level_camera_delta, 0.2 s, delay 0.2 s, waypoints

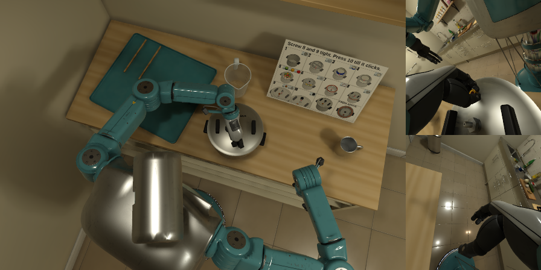R 303 1158 133, -16 95 25, 53 30 -80, 66, tips 15 7 124, 21 88 125, 4 88 125. L 64 1210 365, 0 100 0, -43 0 90, 8, tips 17 -44 123, 24 -63 124, 4 -72 125. Base. Camera 1395, -5 95 30, 100 5 0

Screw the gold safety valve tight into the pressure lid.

R500500500500500500499t499499500i500500500m500500500 L500500500501523500492t499479490i499509498m502513496 B500500500
